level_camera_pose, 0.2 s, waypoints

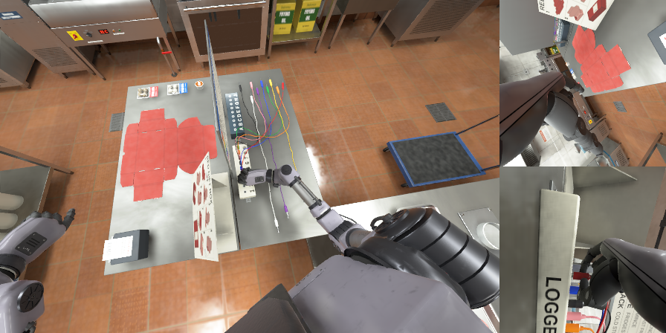R -44 786 274, -68 42 60, -73 -28 -63, 0, tips 13 36 107, 22 57 109, 5 46 62, -12 44 56, -28 40 51. L -573 490 19, -77 49 40, -59 -33 -74, 71, tips 15 12 123, 26 -104 124, 5 -44 74, -11 -40 66, -27 -37 59. Base. Head -34 69. Camera 843, 0 93 36, 100 0 0
R489696319432542560427472437000t500500500i500500500m500500500r500500500l500500500 L357623255423549540441467426071t500500500i500500500m500500500r500500500l500500500 B500500500 E500500

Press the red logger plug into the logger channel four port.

R489699318432542560427473437000t506514493i499486493r500499500l500501499 L357622255423550540441468426073i500499500r500501500 E503499
